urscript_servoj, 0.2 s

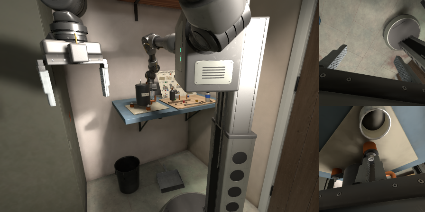R joints 113 50 138 88 45 36 49, 306 -599 57, 1 45 -89, -100 2 0, 13. L joints 135 44 -126 133 -67 22 -53, 401 299 283, 0 0 -100, -73 -69 0, 110. Torso joints 796. Base. Camera 206 650 356, 2 -96 -28, -100 -1 -3
servoj([1.9704, 0.8765, 2.4158, 1.5294, 0.7770, 0.6298, 0.8547]) # right
rq_move(226) # right
servoj([2.3613, 0.7649, -2.1912, 2.3232, -1.1716, 0.3773, -0.9264]) # left
rq_move(0) # left
set_torso([0.796])
set_base([0.000, 0.000, 0.0000])

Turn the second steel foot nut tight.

servoj([2.1172, 0.9763, 2.3780, 1.6593, 0.7214, 0.4447, 1.1357]) # right
rq_move(255) # right
servoj([2.3606, 0.7623, -2.1908, 2.3215, -1.1714, 0.3777, -0.9258]) # left
set_base([0.000, 0.000, 0.0005])
